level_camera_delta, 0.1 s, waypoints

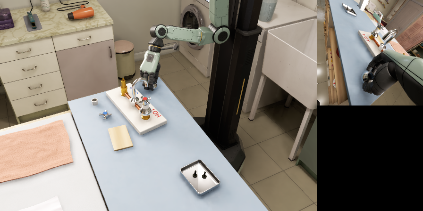R -33 936 1270, 0 100 0, -41 0 -91, 42, tips 20 25 149, 31 85 150, 8 86 150, -14 48 76. Base. Camera 957, 0 65 76, 100 0 0

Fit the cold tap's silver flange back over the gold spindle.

R499486499499500501486t501514498i499492498m500492498r500500498 B500500500
